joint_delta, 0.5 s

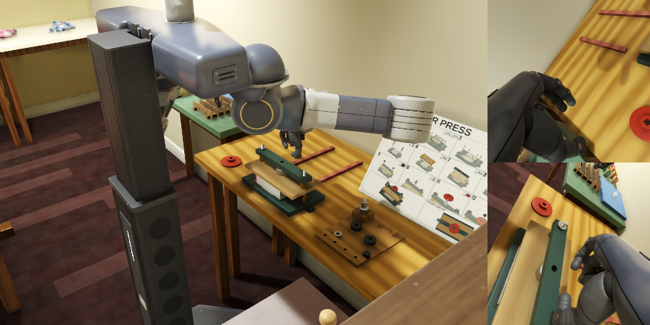R joints 38 84 -110 115 71 -35 4, 357 2 162, 3 4 -100, 22 97 5, 21, tips 17 22 106, 17 72 108, 6 44 74, -10 40 65, -21 39 58. L joints 91 33 -51 112 60 -101 -35, 370 373 203, 0 -1 -100, -91 42 0, 44, tips 15 -17 124, 24 -76 125, 6 -77 125, -10 -41 66, -21 -39 59. Torso joints 646. Base. Camera -395 -868 807, 48 72 -51, 82 -57 -3

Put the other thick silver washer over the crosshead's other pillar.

R740490442483786467001500t500500500i501499499m500500500r500500500l500500501 L500500500500500500500499t500500500i500500500m500500500r500500500l500500500 B500500500
